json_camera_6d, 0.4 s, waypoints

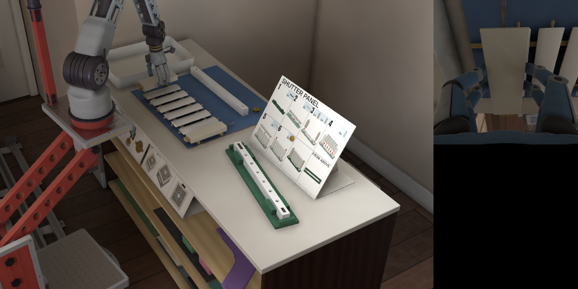R -259 -296 2683, 4 79 61, 53 50 -68, 55, tips 19 -35 146, 18 36 146, -18 36 146, -18 -35 146. Base. Camera 1404, 0 -81 -58
{"arm": {"position": [-0.259, -0.296, 2.683], "rotation": [0.847, -0.351, 0.400, 0.531, 0.504, -0.681], "gripper": 0.055, "thumb": [0.019, -0.035, 0.146], "index": [0.018, 0.036, 0.146], "middle": [-0.018, 0.036, 0.146], "ring": [-0.018, -0.035, 0.146]}, "base": [0.000, 0.000, 0.000]}

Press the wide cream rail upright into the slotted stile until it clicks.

{"arm": {"position": [-0.177, -0.238, 2.551], "rotation": [0.840, -0.473, 0.265, 0.519, 0.561, -0.644], "gripper": 0.040, "thumb": [0.019, -0.007, 0.137], "index": [0.018, -0.007, 0.130], "middle": [-0.018, -0.007, 0.130], "ring": [-0.018, 0.006, 0.131]}, "base": [0.000, 0.000, 0.000]}
